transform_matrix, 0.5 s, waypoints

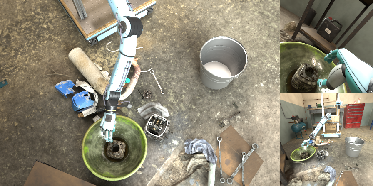R 1031 -464 172, 35 -26 -90, 63 -64 43, 61, tips 15 9 124, 24 85 126, 6 85 126, -10 40 66, -22 39 59. Camera 1503 -501 1799, -34 17 -92, 54 84 -4
matrix: 0.692 0.634 0.347 1.031 0.720 -0.641 -0.265 -0.464 0.055 0.433 -0.900 0.172; gripper: 0.061; thumb: 0.015 0.009 0.124; index: 0.024 0.085 0.126; middle: 0.006 0.085 0.126; ring: -0.010 0.040 0.066; little: -0.022 0.039 0.059

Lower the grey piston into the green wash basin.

matrix: 0.976 0.165 0.141 0.877 0.205 -0.910 -0.360 -0.487 0.069 0.380 -0.922 0.190; gripper: 0.062; thumb: 0.015 0.008 0.124; ring: -0.010 0.040 0.065; little: -0.021 0.039 0.059
